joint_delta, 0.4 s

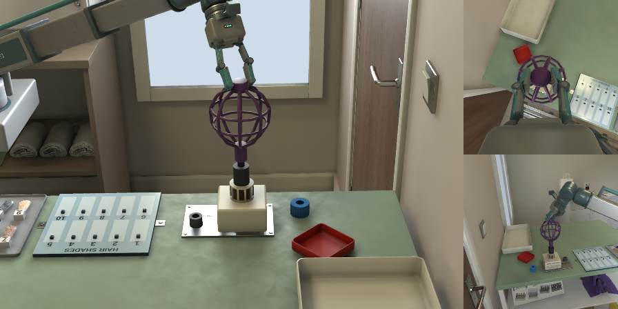R joints 30 112 217 215 -24 -78 -145, 826 -551 348, 25 -60 -76, -92 -39 0, 37. Torso joints 520. Camera 861 -1924 899, -4 88 -47, 100 2 -3

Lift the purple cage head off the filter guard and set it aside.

R500507502502500494497464
